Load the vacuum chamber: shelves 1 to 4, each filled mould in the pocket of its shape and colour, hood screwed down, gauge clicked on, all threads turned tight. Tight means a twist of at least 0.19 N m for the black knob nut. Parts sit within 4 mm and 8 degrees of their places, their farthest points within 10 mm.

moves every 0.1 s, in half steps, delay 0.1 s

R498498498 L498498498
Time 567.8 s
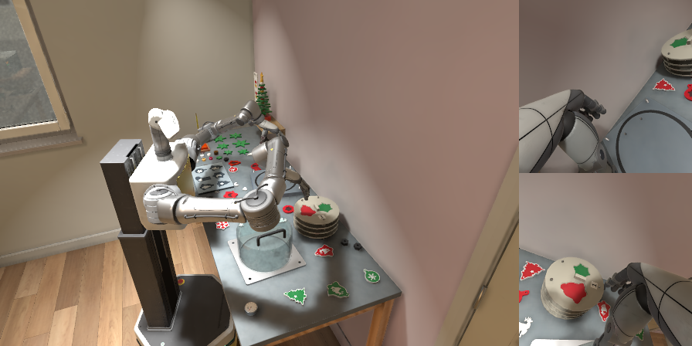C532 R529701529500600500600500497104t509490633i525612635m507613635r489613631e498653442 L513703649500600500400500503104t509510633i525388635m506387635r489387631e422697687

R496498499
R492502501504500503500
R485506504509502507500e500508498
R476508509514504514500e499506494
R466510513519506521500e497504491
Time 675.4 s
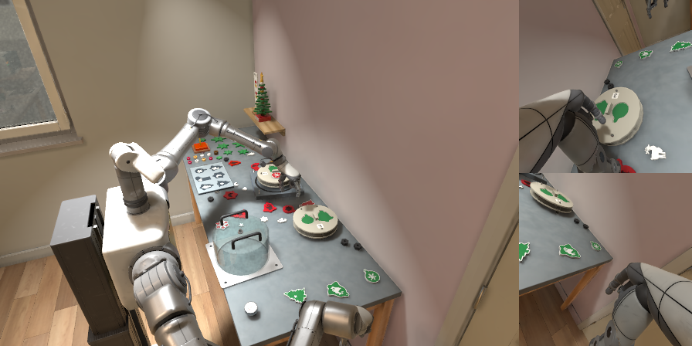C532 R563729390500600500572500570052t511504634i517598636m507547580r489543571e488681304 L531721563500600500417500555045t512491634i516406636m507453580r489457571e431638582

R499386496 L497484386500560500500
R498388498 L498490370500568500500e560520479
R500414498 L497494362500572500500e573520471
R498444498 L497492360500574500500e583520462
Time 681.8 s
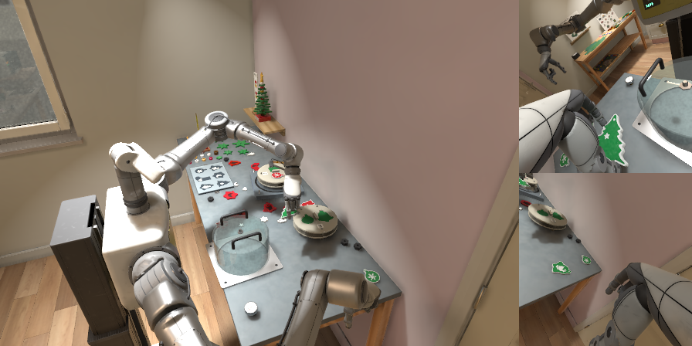C532 R563702389500600500572500570052t511504634i517598636m507547580r489543571e490667304 L525707516500600500490500600043t511493634i516415635m507453572r489455564e448638574

L489520638500432500500
L489518640502434498500
L487520640502434498500e420496530
L487522640502432500500e432494522
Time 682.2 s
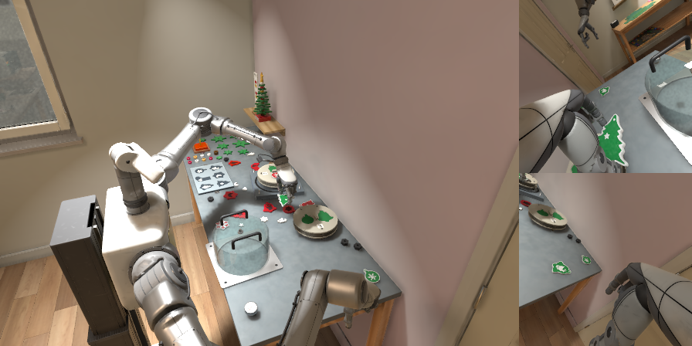C532 R563702389500600500572500570052t511504634i517598636m507547580r489543571e490667304 L524711541500600500450500587043t511493634i516415635m507453572r489455564e434637581

L489520638500432500500e443494516
L489520638500432498500e452496513
L489520638502434498500e460496508
L489520638502434498500e471498506
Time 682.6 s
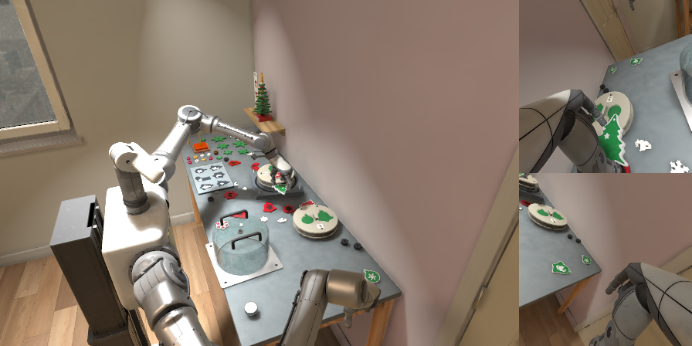C532 R563702390500600500572500570052t511504634i517598636m507547580r489543571e490667304 L522716569500600499416500554043t511493634i516415635m507453572r489455564e420636585

L491520636502432500500e484496502
L491518638502432500500e494494499
L491518638504432499500
L491520638504432499500
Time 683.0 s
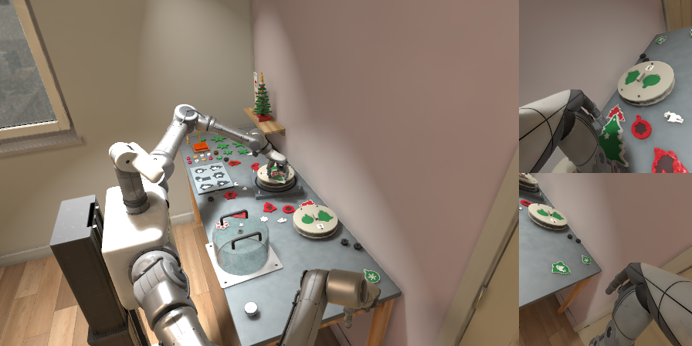C532 R563702390500600500572500570052t511504634i517598636m507547580r489543571e490667304 L520720598499600499400500509043t511493634i516415635m507453572r489455564e415635586

L493520639504432501500
L493520639504432501500e541516496
L493518637504432501500e550520493
L492516628504436499500e556526492
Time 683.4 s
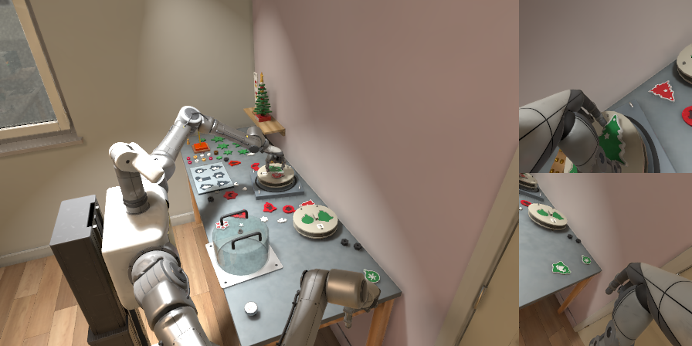C532 R563702390500600500572500570052t511504634i517598636m507547580r489543571e490667304 L517725629499600499410499456043t511493634i516415635m507453572r489455564e421638586

L495514615504444499500e558534491
L497510583504458499500e552532492
L498506552504474501500
L499502522504488501500
